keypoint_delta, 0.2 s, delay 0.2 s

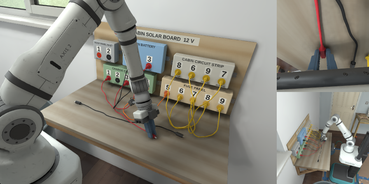R 89 531 601, 30 91 -29, 68 1 73, 15. Camera 547, 3 48 88, 100 -6 0

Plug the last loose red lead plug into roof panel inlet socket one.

R471462501526501523500500507
